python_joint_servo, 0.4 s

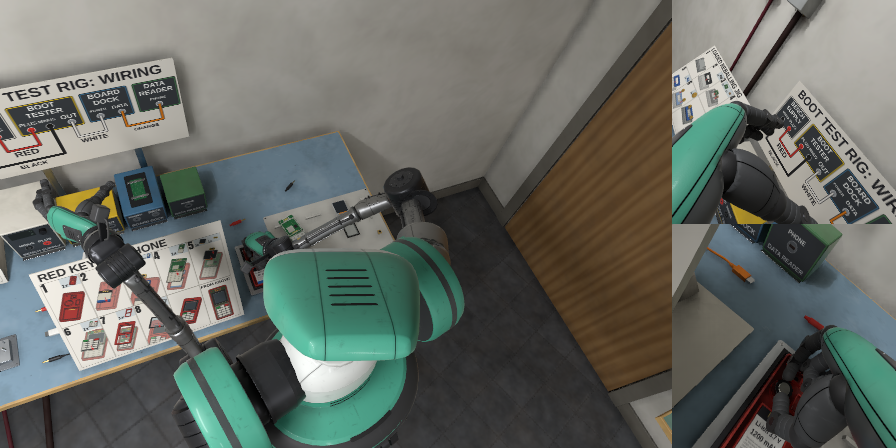R joints 69 40 -110 109 16 -57 104, 424 -66 13, 1 14 -99, 100 0 1, 7, tips 18 31 107, 18 61 108, 6 45 62, -10 43 56, -22 41 51. L joints 26 -8 5 133 -11 -76 73, 541 239 460, 86 -44 -27, -47 -88 -4, 96, tips 15 12 123, 21 -106 124, 4 -106 125, -13 -107 122, -28 -104 102. Torso joints 342. Base. Camera -147 215 1326, 36 -36 -86, -56 -82 11
right.servo_j([1.210, 0.703, -1.927, 1.906, 0.276, -1.000, 1.807])
right.gripper.move(0.007)
right.move_thumb(0.018, 0.031, 0.107)
right.move_index(0.018, 0.061, 0.108)
right.move_middle(0.006, 0.045, 0.062)
right.move_ring(-0.010, 0.043, 0.056)
right.move_little(-0.022, 0.041, 0.051)
left.servo_j([0.458, -0.147, 0.094, 2.324, -0.191, -1.330, 1.280])
left.gripper.move(0.096)
left.move_thumb(0.015, 0.012, 0.123)
left.move_index(0.021, -0.106, 0.124)
left.move_middle(0.004, -0.106, 0.125)
left.move_ring(-0.013, -0.107, 0.122)
left.move_little(-0.028, -0.104, 0.102)
torso.move(0.342)
base.move(0.000, 0.000, 0.000)

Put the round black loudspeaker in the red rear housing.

right.servo_j([1.199, 0.697, -1.927, 1.891, 0.268, -0.992, 1.810])
right.gripper.move(0.000)
right.move_thumb(0.018, 0.037, 0.103)
right.move_index(0.019, 0.054, 0.105)
right.move_ring(-0.010, 0.044, 0.056)
right.move_little(-0.021, 0.042, 0.051)
